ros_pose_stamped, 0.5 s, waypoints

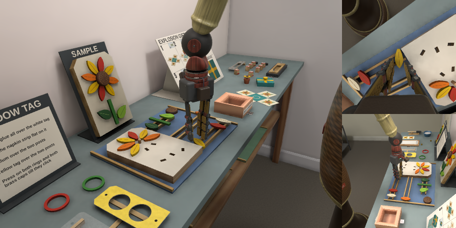R 505 237 51, -1 -1 -100, 35 94 -1, 29. Camera 68 814 465, 62 -66 -43, -74 -68 -3
pose: {position: {x: 0.5050, y: 0.2369, z: 0.0512}, orientation: {x: -0.178, y: -0.984, z: 0.006, w: 0.002}}
gripper: {position: 0.0294}

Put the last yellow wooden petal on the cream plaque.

pose: {position: {x: 0.4951, y: 0.2377, z: 0.0413}, orientation: {x: -0.178, y: -0.984, z: 0.006, w: 0.001}}
